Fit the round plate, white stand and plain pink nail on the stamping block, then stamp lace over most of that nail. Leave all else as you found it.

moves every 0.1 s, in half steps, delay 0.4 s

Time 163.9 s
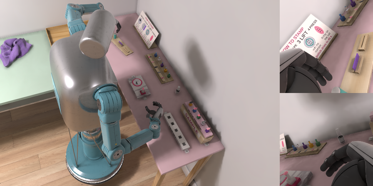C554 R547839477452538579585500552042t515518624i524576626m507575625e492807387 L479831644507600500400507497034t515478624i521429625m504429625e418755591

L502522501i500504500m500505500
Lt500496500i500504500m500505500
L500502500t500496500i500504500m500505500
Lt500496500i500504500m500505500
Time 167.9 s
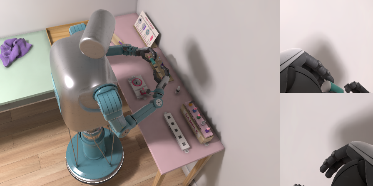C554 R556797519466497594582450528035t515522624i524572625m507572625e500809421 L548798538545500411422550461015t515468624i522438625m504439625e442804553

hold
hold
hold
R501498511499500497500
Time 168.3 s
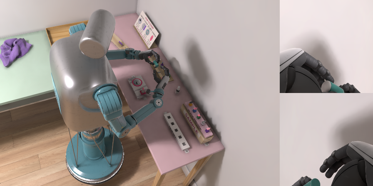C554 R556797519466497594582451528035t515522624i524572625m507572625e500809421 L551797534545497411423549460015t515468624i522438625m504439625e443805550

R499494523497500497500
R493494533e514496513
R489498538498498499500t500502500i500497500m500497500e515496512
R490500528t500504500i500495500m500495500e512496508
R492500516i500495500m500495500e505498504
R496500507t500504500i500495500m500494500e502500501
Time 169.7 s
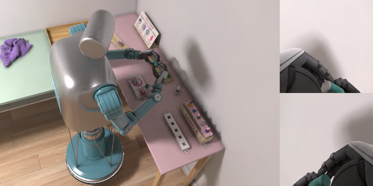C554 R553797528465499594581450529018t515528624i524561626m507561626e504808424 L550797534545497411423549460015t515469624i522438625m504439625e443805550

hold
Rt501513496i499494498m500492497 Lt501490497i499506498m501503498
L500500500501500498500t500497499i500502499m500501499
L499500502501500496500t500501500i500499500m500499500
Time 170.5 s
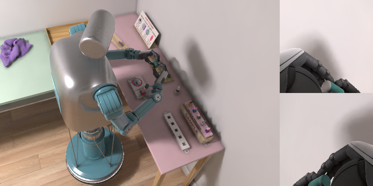C554 R553797528465499594581450530015t515530624i524559625m507560625e503808424 L550797535545497411424550460017t516469624i522437625m504439625e444805550

R503502499i498493498m499491496 L493500514t499510500i500493500m500491500
Rt501516495 L487500525t500506500
R501500498 L490502518i500497500
Re490502505
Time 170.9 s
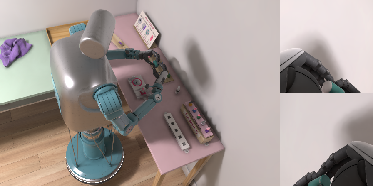C554 R553797528465499594581450529014t516530624i524559625m507560626e504808423 L550797535545497411423550460023t516473624i522434625m504435625e443805550

R501500498t501517495 L496500505502500501500t500496500i499502500m500503500
R504502489496500499500m499490496 L475498530511504504500t500495500i499504500m500505500
R508504477489500494500 L453494556525510508500
R507510468475498487500i499492497 L437490567542516512500t500496500i500504500m500504500
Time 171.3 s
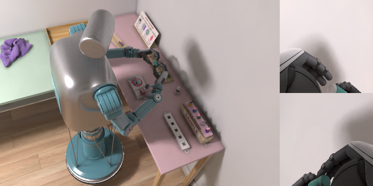C554 R554797527465499594581450530014t515530624i524559625m507560626e504808423 L549797538545497411423550460036t515479624i522429625m504428625e442804552

R507516467462496481500 L431488565554518516500t500501500i500499500m501500500
R503518472459496478500 L441488554552516514500t500497500i500502500m500501500
R501520479463496479500e587458426 L453492543545512509500t499500500m500501500e466436562
R499520485464498481500e586448441 L461494540540508507500t500498500i500501500e471440549
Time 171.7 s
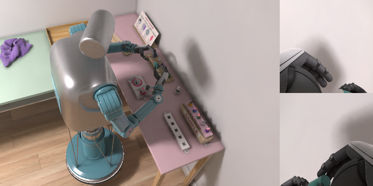C554 R555798523465510593579449535014t516530624i524559625m506560626e507808416 L540797548538516409418551474026t515474624i521433625m504433625e436798564

R498520487464496481500e565454459 L462494538538506507500t500493498i500504499m500503499
R496520486466496482500e524482485 L462494538539504505500t500499500i501500500m500501500
R496522488464498481500 L464496538539502503500t500496499i500503499m500502499
R497526490462498481500 L460498541542500502500t500503502i500499501m500499501
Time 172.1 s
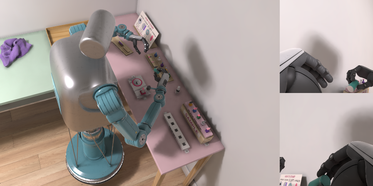C554 R555804518467541585570450552014t515530624i524558625m506560626e525800400 L528796559528550418413549500024t515473624i521434625m504434625e427784578

R496534488453496476500 L450500555551494498500t500499500i500501500m500501500
R494540485443496470500 L439502566561488495500t501493498i500504499m500502499e424444499
R492542487439496469500 L437504572560480493500t500501500i500499500m500499500e421478473
R491544489443496470500 L438510576554472491500e419508451
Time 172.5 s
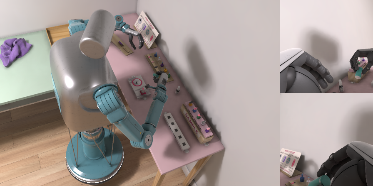C554 R554810515472566569562457566014t515530624i524558625m506560626e528798398 L520796568525573436412544515019t515469624i521436625m504436625e420772584

R491544489446496471500 L439518585548460491500
R491542489448496472500 L439524591539448490500
R494530492463496479500 L444530591527440495500
R495520496479498488500 L451536589513436498500
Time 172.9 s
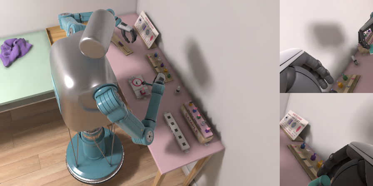C554 R553820511488593534552476582014t515530624i524558625m506560626e530797405 L507798585536590476411541521019t515469624i521436625m504435625e403766580

R499510497489500496500 L463540583500436506500
Rt501518494 L475548578488436515500e519538487
L488560572479442525500e548546508
L499572565472448533500
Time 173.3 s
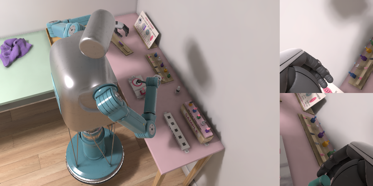C554 R552827508503600507548492588014t515530624i524558625m506560626e532796412 L496804606541590513410543491022t515471624i521435625m504435625e391771567

L508580551473462531500
L515584537479474525500
L514568520488486517500
L513544506496494507500
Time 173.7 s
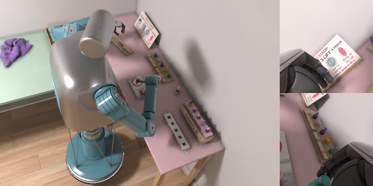C554 R552828507503600505548494588013t516530624i524558625m506560626e533795413 L491815620523596515415528454022t515471624i521435625m504435625e395777566

L508522501
L503506499500500500500
hold
L500500500
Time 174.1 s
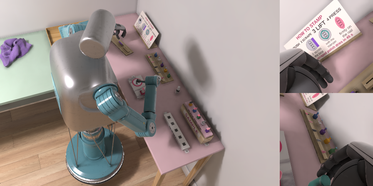C554 R552828508503600505548494588013t516530624i524558625m506560626e533795413 L494831626505600504422507438022t515471624i521435625m504435625e409781574

hold
L500508500
L500516500
L499528502
L499538502
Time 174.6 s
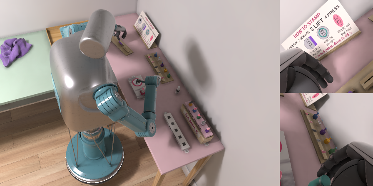C554 R552828507503600505548494588013t516530624i524558625m506560626e533795413 L494832626505600504422507438022t515471624i521435625m504435625e410781573

L500538500
L500532500t500499500m500501500
L498524499t500496500i500504500m500505500
L500514500
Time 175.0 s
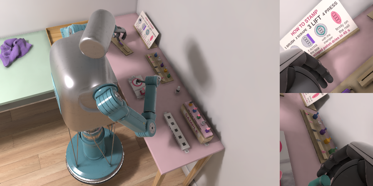C554 R552828507503600505548494588013t516530624i524558625m506560626e533795413 L494838626505600504422507438022t515471624i521435625m504435625e411783572

L500506500t500496500i500504500m500505500
Lt500496500i500504500m500505500
Li500504500m500505500
Lt500496500i500504500m500505500
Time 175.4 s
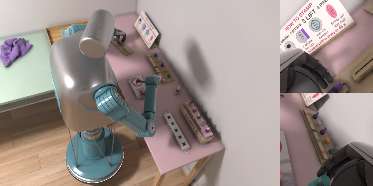C554 R552828507503600505548494588013t516530624i524558625m506560626e533795413 L494843626505600504422507438016t515468624i521437625m504438625e412785571

Lt500496500i500504500m500505500
Lt500496500i500504500m500505500
Lt500496500i500504500m500504500
Lt500501500i500505500m500500499
